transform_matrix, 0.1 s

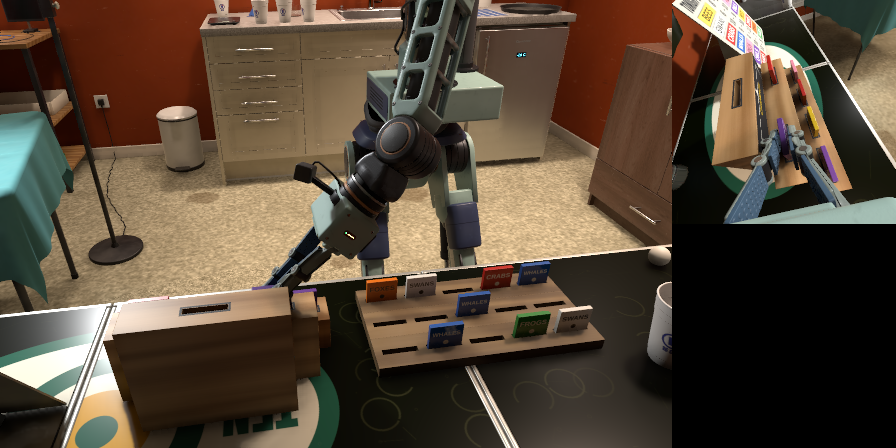R 555 -405 154, -1 -68 -74, -100 2 0, 15. Base. Camera 1135 -416 596, -85 15 -50, 18 98 -2
matrix: -0.021 -1.000 -0.013 0.555 -0.736 0.024 -0.677 -0.405 0.677 -0.004 -0.736 0.154; gripper: 0.015
base: 0.000 0.000 0.000

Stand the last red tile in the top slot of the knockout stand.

matrix: -0.021 -1.000 -0.013 0.555 -0.736 0.024 -0.677 -0.405 0.677 -0.004 -0.736 0.163
